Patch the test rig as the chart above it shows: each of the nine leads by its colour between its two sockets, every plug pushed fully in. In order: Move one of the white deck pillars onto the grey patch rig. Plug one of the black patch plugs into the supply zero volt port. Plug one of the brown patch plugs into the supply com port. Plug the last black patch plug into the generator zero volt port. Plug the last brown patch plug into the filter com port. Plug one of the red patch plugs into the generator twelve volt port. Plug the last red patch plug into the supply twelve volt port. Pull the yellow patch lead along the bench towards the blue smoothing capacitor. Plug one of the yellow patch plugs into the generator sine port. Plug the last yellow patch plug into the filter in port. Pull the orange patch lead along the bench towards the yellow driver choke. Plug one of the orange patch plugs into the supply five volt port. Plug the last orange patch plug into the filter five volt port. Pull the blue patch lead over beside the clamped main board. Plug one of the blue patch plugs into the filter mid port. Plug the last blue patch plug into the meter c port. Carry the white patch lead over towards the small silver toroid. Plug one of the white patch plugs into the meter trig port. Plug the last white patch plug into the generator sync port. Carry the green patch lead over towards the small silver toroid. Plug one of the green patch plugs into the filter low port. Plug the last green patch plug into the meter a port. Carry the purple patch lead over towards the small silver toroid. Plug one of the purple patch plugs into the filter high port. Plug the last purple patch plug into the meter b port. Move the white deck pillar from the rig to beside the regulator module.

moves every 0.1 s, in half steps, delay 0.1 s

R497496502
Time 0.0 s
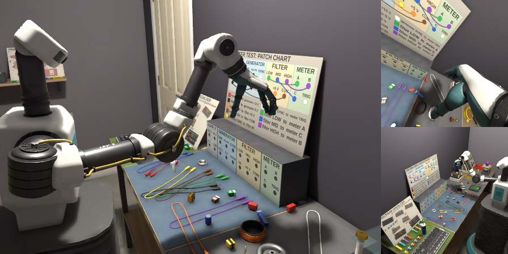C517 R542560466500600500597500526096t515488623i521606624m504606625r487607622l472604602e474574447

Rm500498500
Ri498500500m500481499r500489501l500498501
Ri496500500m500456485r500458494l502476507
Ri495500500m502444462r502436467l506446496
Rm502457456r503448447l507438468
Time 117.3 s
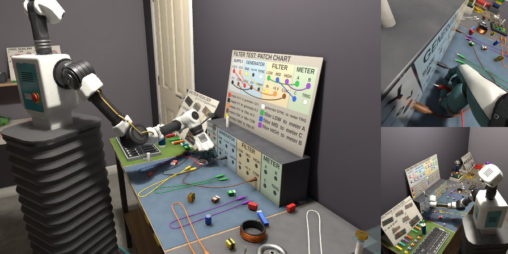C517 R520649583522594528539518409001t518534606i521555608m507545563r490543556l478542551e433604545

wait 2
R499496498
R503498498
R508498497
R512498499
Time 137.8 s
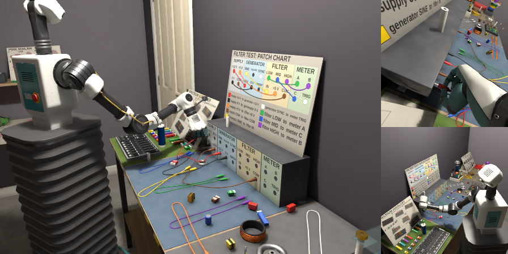C517 R512634612520594526537517409000t517536606i519556608m507545563r490543556l478542550e430600574

R510494507t502510495i501488492l500500501
R510494510t502513494i499485489m500500501
R510494510t503515492i502485489r500500501
R513494508t504516491i504484488
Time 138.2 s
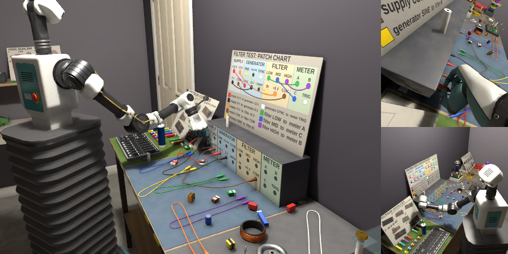C517 R514634613520594526537517409000t517535606i519556608m507545562r490543555l478542551e431598575

R516494508t504518490i504482487
R517494510
R518494511
R513496508
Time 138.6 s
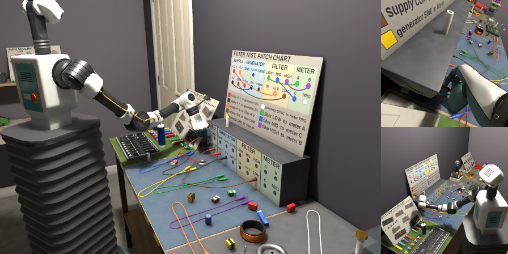C517 R515634613520594526537517409000t516536605i519556608m507545562r490544556l478542551e432597576

Rt504518489i504482488
R510494507
hold
hold
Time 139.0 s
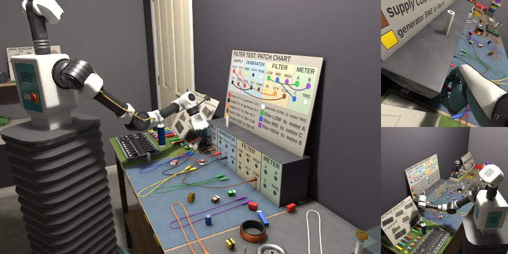C517 R516634613520594526537517409000t516536605i519556608m507545562r490544556l478542551e433596577

hold
hold
R502496503t502509495i502490494
R497496500t500500499i500499500
R494496499t500498500i500502500
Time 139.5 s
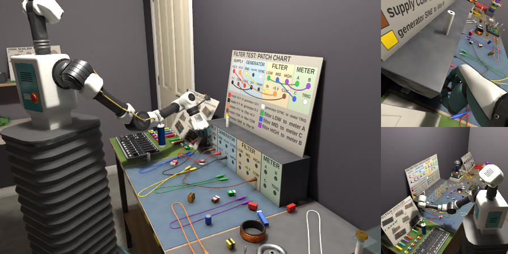C517 R516634613521594526537517409000t515536605i519556608m507545562r490544556l478542551e433597577

Rt500496500i500504500
Rt500492501i499508499m500499503r500499502l500499501
R494494499t501492501i499508499m500499506r500498506l501498505
R493488498t502497501i499505500r500499504l500499503
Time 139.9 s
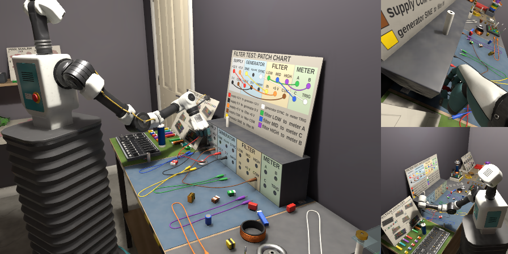C517 R516634613521594526537517409007t515532605i518561608m507545563r490543556l478542551e432597576

R489480496500496500500m499500506r500498506l501498505
R477470492498486501500i500499500m499500506r500499504l501499504
R464464489498472504500i500499500r500499504
R456470488496454508500m500499503
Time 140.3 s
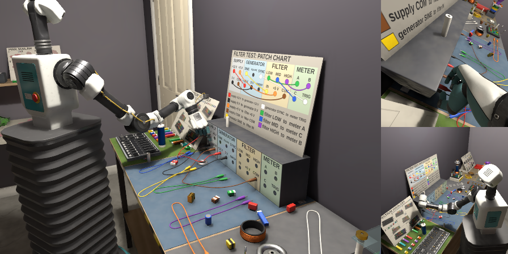C517 R514631613519594527540517410012t517528606i517566608m506544571r490541563l478539557e432599574

R454480489494442509500m500500502r500500502l500500501
R454490492493436508500l500500501
R455494493492436506500m500500501
R457496492491436504500
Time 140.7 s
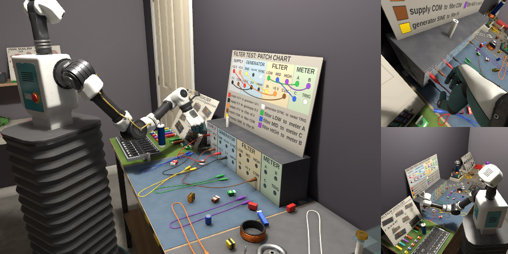C517 R505627611504596528569517429011t517529606i517565608m506544574r490541566l479539559e429604564

R457496492491434504500
R458498494492434503500
R460498493491436502500
R460496493491436502500
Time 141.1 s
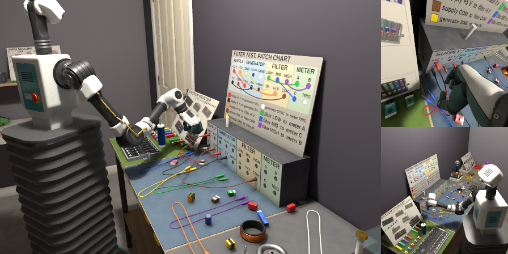C517 R496627609491597520592516465011t517529606i517565608m506543574r490541566l479539559e426608553

R458496494491434502500
R459496495493434500500
R462498496494436499500
R462498496494436499500
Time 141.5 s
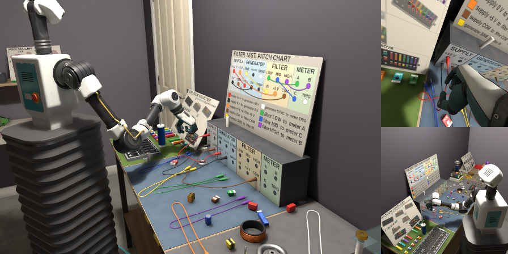C517 R488627607484598509598516508011t517529606i517565608m506543574r490541566l479539559e426608543

R462500496493436500500
R462500496494436502500
R460500497495436504500
R460502497496436505500
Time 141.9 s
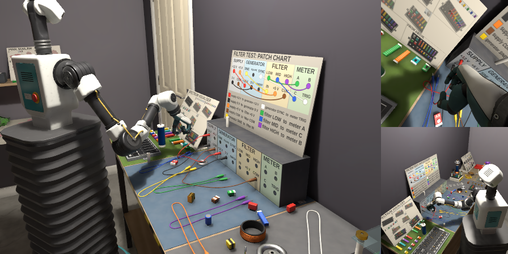C517 R481628606483598496586517549011t517529606i517565608m506543574r490541566l479539559e428606532

R461504494496434505500
R460504490495434506500
R458504487496436508500
R455506483494436509500
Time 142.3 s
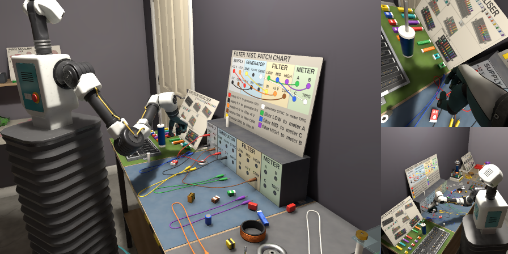C517 R473629604484598485555522581011t517529606i517565608m506543574r490541566l479539559e433601523

R455506479494436509500
R453506477494436509500
R452506476496436511500
R451506474497436510500
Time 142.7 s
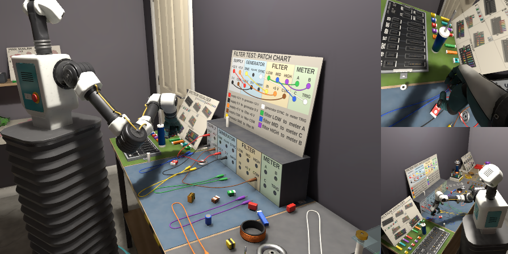C517 R464630599487596475514527595011t517529606i517565608m506543574r490541566l479539559e437595517

R451506471496436508500
R452504468498436507500
R453504470499436506500
R455502469500436507500
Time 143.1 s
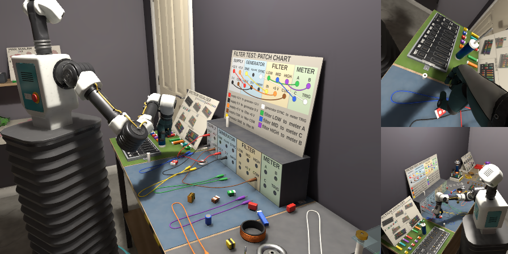C517 R455632593495595469470529591011t517529606i517565608m506543574r490541566l479539559e438592514

R453504470502436509500
R456502471503434508500
R457502472506436508500
R460500473507436510500
